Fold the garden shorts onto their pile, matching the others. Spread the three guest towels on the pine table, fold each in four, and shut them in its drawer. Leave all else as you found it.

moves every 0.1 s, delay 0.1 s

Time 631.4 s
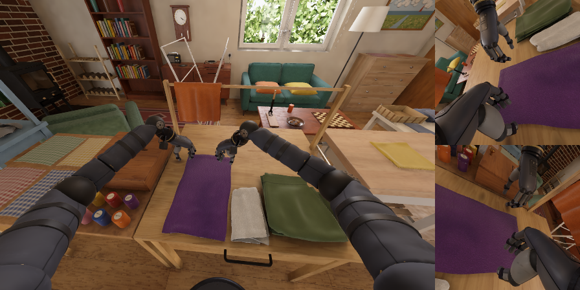C542 R513630368509600497416509553037t515521624i521573625m504573626r488573621l472575609e585586303 L462630374490599499408490463036t515479624i521427625m504428625r487427621l473425609e407586299 E500541

R503507514502517502500 L501507514502482497500
R503508513502517502500 L501507514501482498500
R503508513502517502500 L502507514501483498500
R503508514502517502500e496502500 L502508514502483498500
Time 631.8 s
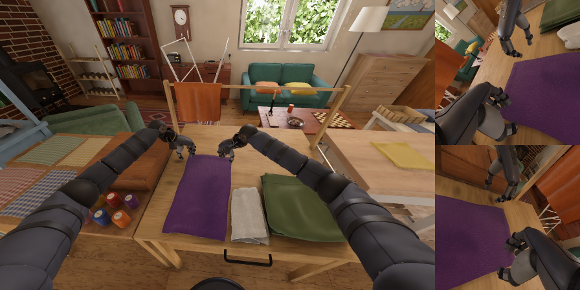C542 R514633375505600498435505576037t515521624i521573625m504573626r488573621l472575609e584589302 L463633381495600498423495437036t515479624i521427625m504428625r487427621l473425609e409589298 E500541

R503508513501517502500 L501509514502482498500
R503508513502517502500 L501509514501482497500
R503510513502517502500 L501509514501482497500
R502510513502517502500 L501509515502483498500
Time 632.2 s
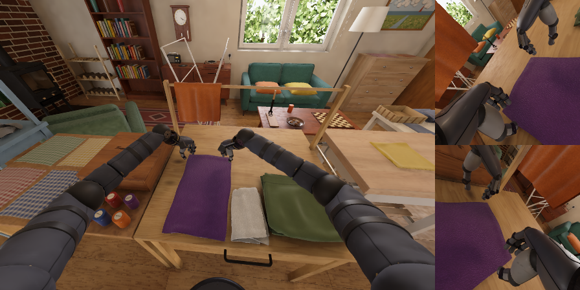C542 R515638381501600499457501590037t515521624i521573625m504573626r488573621l472575609e581591302 L464637387499600499443499418036t515479624i521427625m504428625r487427621l473425609e412591299 E500541

R502510514502518501500 L502510515502484499500
R502512514501518500500 L502512514501485500500
R501514513501518500500 L502515514501486500500
R501516513501518500500 L501517514501486500500
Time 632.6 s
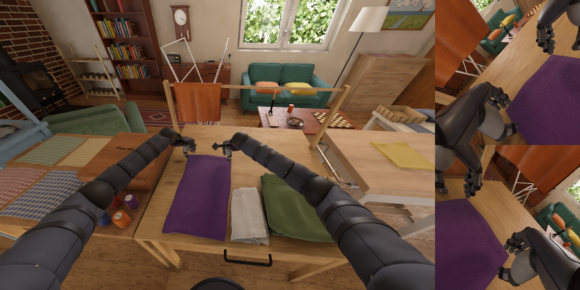C542 R516643387500600501483499599037t515521624i521573625m504573626r488573621l472575609e574593302 L465643394501600501463501407036t515479624i521427625m504428625r487427621l473425609e418593300 E500541

R501516512501517500500 L501517514501486500500
R501513510501514500500 L501513511501489500500
R500510508501510500500 L501509508501493500500
R500505504501505500500 L500505504501496500500
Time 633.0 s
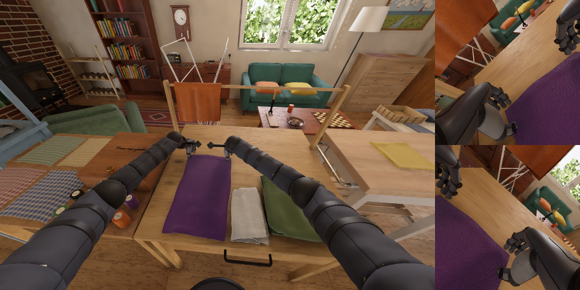C542 R516649392500600502504498600037t515521624i521573625m504573626r488573621l472575609e566595303 L465649399501600502479502402036t515479624i521427625m504428625r487427621l473425609e425594302 E500541

hold
hold
hold
R501505499 L499505499
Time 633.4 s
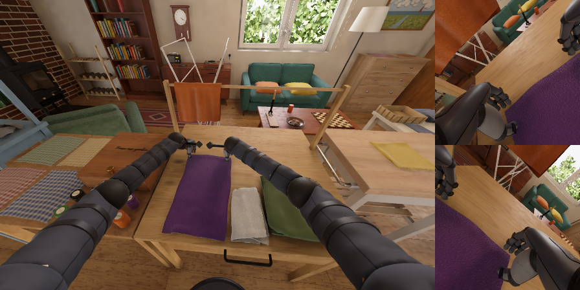C542 R516649392500600502505498600037t515521624i521573625m504573626r488573621l472575609e565595303 L465649399501600503481503402036t515479624i521427625m504428625r487427621l473425609e426594302 E500541

R501510499 L498509499
R501511499 L498510499
R500509500 L499509500
R500508500 L500508500
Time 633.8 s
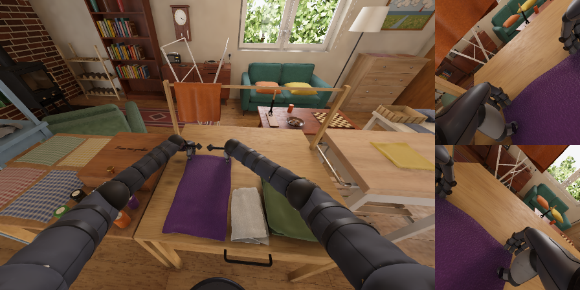C542 R517654392500600502505498600037t515521624i521573625m504573626r488573621l472575609e565596302 L464653399501600502481503402036t515479624i521427625m504428625r487427621l473425609e426595301 E500541

R500507500 L501507499
R500505499 L500505499
hold
Rm500499500
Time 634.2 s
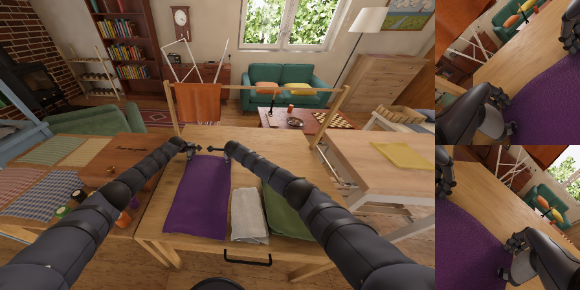C541 R517654393500600503505497600036t515522624i521573625m504572626r488573621l472575609e564596303 L465654399501600503481503402036t514478624i521428625m504428625r487427621l473425609e427596302 E500541

Lm499500500
Ri500499500
Rm500499499
Rt501504500i500496500m500495499r500496500l500496500 Lt501497500i500505500m500504500r500504500l500504500
Ri500495500m500495500l500495500 Lt501496500m500505500r500505500l500505500
Rt500505500i500495500r500496500 Li500505500l500505500
Ri500495500m500496500r500496500l500495500 Lt501496500i500506500m500505500r500505500l500505500
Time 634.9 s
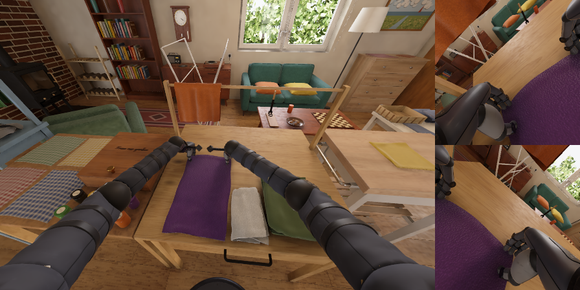C541 R517654393500600503505497600030t515523624i521568625m504568625r488570621l473571609e564596303 L465654399501600503481503402030t515477624i521432626m504432625r487431621l472430609e427596302 E500541

Rt500505500i500495500m500495500r500496500l500495500 Lt500496500i500506500m500505500r500505500l500505500
Rt501505500i500495500m500495500r500496500l500495500 Lt500496500i500506500m500505500r500505500l500505500
Rt501505500i500494500m500496500r500496500l500495500 Lt500495500i500506500m500505500r500505500l500505500
Rt501506500i500494500m500495500r500496500l500495500 Lt500495500i500506500m500505500r500505500l500505500
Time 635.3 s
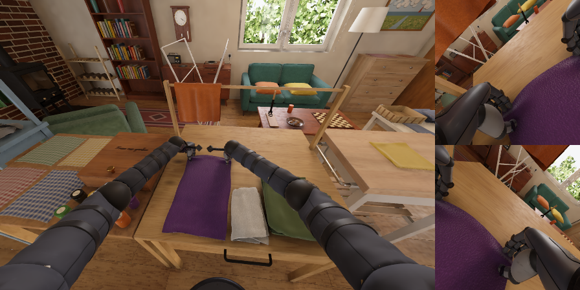C541 R517654393500600503505497600021t515526625i521563626m504562625r488565621l473565609e564596303 L465654399501600503481503402021t514474624i521438626m504437625r487437621l472436609e427596302 E500541

Rt500506500i500494500m500495500r500496500l500494500 Lt501495500i500506500m500505500r500505500l500505500
Rt500506499i500494499m500495500r500496500l500494500 Lt501494500i500507500m500505500r500505500l500505500
Rt500507499i500494499m500495500r500496500l500494500 Lt501494500i500507500m500505500r500505500l500505500
Rt500507500i500494500m500495500r500496500l500494500 Lt500494500i500507499m500505500r500505500l500505500
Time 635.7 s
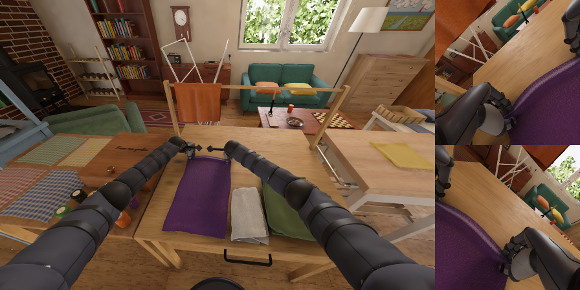C541 R517654393500600503505497600010t515531624i521556625m504556625r488560621l472558609e564596303 L465654399501600503481503402009t515469625i521445626m504443625r487443622l472442609e427596302 E500541

Rm500495500r500496500l500494500 Lt500494500i500508498m500505500r500505500l500505500
Rt501506500i500495500m500495500r500496500l500494500 Lt500493500m500505500r500505500l500505500
Rt501508499i500494498m500495500r500496500l500495500 Lm500505500r500505500l500505500
Rt501504499m500494500r500495500 Lt500497499m500506500r500505500l501505500
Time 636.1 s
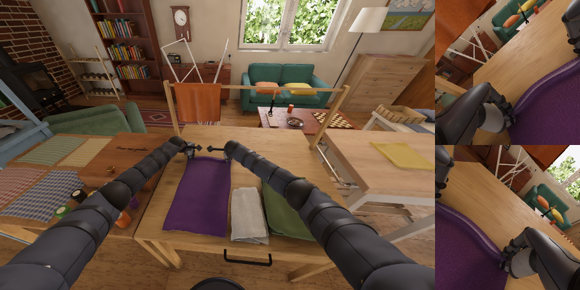C541 R516654393500600503505497600003t515533626i521551626m504552626r488555621l472551610e564596303 L465654399501600503481503402003t515466626i521449626m504448626r487449622l472448609e427596302 E500541

Rt501511497i499495498m500497498r500493500 Lt501487496i500507497m501504498
Rt503525491i498488495m501494496r500493500 Lt503473490i499515494m501507496
Rt505537483i498481492m501491494 Lt505461482i498521490m501509494
Rt506541480i498478490m501489494 Lt504458479i495522489m501511494
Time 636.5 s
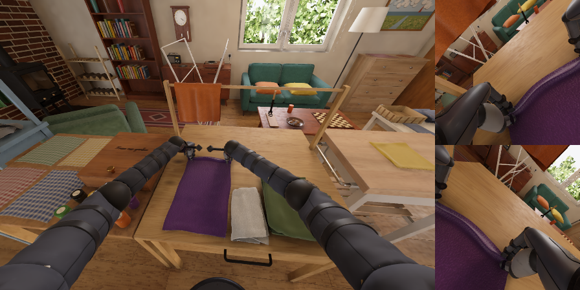C541 R516654393500600503505497600002t514535625i520551626m504552626r488547622l472549610e564596303 L465654399501600503481503402001t517465625i525450626m504449626r487453622l473451609e427596302 E500541

Lt503459479
hold
hold
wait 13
R501501499 L499500499
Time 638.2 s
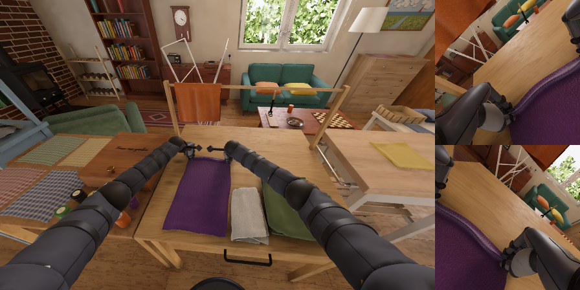C541 R517654393500600503505497600000t515535625i521549625m502551625r488547622l472549610e564596303 L465654399501600503481503402000t516464625i522449626m504449626r487453622l473452609e427596302 E500541

R500495496501500499500e510499500 L499495495500500500500e487499497
R499488491 L499488491501500500500
R499481486502500500500 L498480487502500500500
R498479482502500500500 L498478483502500499500
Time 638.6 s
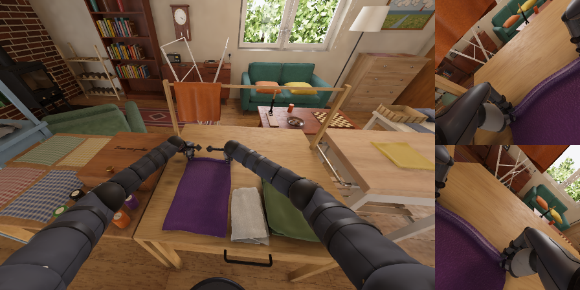C542 R516650389500600504505496600000t515535625i521550625m502551625r488547622l472549610e570596301 L464650396501600504480504402000t516464625i522449626m504449626r487453622l473452609e420595299 E500541

R498480481502500500500 L497480481502500499500
R498482481502500500500 L497482480502500500500
R498483479502500500500 L497484479502500500500
R497483475502500500500 L497483475502500499500
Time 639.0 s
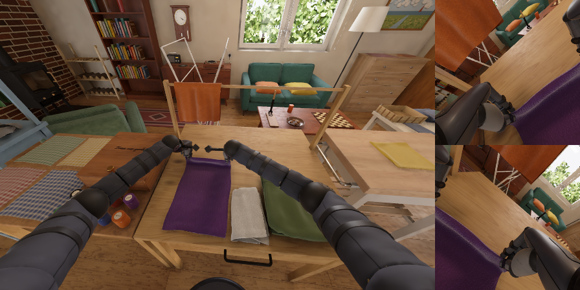C542 R515642381500600508505492600000t515535625i521550625m502551625r488547622l472549610e577598299 L463642388501600507481508402000t516464625i522449626m504449626r487453622l473452609e410597294 E500541

R497482471502500500500 L496482471503500499500
R496482467503500500500e514502494 L496482467503500499500
R495483465503500500500e513501494 L496483465503500499500
R496486464503500499500e510503494 L496485464503500500500
